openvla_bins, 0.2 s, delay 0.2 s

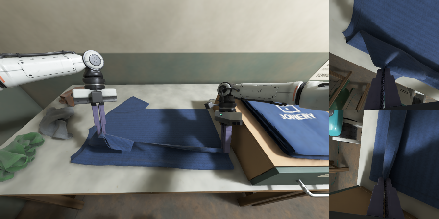R 268 174 481, 0 100 6, 0 -6 100, 4. L -249 87 432, 0 98 22, 83 -12 55, 4. Base. Head 0 43. Camera 1290, 0 -73 -68

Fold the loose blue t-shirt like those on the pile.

128 128 128 128 128 128 0 127 130 115 125 128 128 1 128 128 128 128 128
